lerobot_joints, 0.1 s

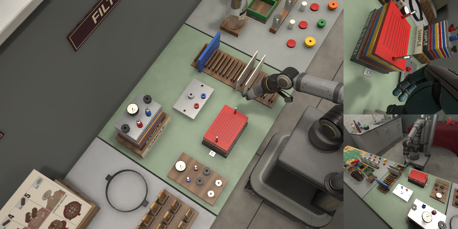R joints 17 -24 19 136 29 35 -77, 385 49 922, 22 -35 -91, 62 77 -15, 16, tips 13 25 104, 18 54 106, 4 54 106. Torso joints 430. Base. Camera 220 682 2215, 28 -28 -92, -83 -56 -8
{"j1.pos": 16.5, "j2.pos": -24.3, "j3.pos": 18.9, "j4.pos": 136.2, "j5.pos": 29.5, "j6.pos": 35.5, "j7.pos": -77.1, "grip.pos": 20, "thumb_x.pos": 12.6, "thumb_y.pos": 25.2, "thumb_z.pos": 104.4, "index_x.pos": 18.1, "index_y.pos": 53.7, "index_z.pos": 105.8, "middle_x.pos": 3.6, "middle_y.pos": 54.0, "middle_z.pos": 105.6, "t1.pos": 430.1, "forward.pos": 0.0, "left.pos": 0.0, "turn_left.pos": 0.0}

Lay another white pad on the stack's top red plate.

{"j1.pos": 20.2, "j2.pos": -19.7, "j3.pos": 12.7, "j4.pos": 133.8, "j5.pos": 38.0, "j6.pos": 32.5, "j7.pos": -69.2, "grip.pos": 20, "thumb_x.pos": 13.0, "thumb_y.pos": 25.9, "thumb_z.pos": 104.5, "index_x.pos": 18.2, "index_y.pos": 53.6, "index_z.pos": 105.8, "middle_x.pos": 3.4, "middle_y.pos": 54.8, "middle_z.pos": 105.5, "t1.pos": 430.1, "forward.pos": -0.1, "left.pos": 0.1, "turn_left.pos": 0.0}
